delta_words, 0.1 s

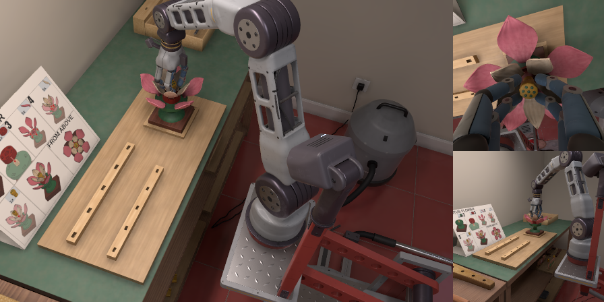R -84 965 1033, 0 100 0, 50 0 87, 21, tips 19 -18 147, 18 19 147, -18 19 147, -18 -19 147. Base. Camera 1147, 7 78 62, 100 -9 0

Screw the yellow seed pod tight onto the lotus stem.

R right 0 ccw 31 close 1t500500500i500500500m500500500r500500500 B500500500
